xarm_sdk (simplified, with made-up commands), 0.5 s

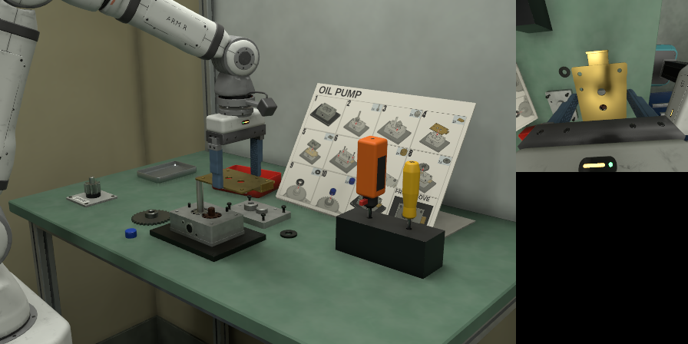R 518 -99 153, 0 1 -100, -100 -8 0, 90. Camera -182 -963 491, 63 72 -29, 75 -66 -2
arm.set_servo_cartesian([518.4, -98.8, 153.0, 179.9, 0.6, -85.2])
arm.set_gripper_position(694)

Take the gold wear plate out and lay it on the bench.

arm.set_servo_cartesian([527.2, -195.3, 81.3, 180.1, 0.3, -85.2])
arm.set_gripper_position(617)
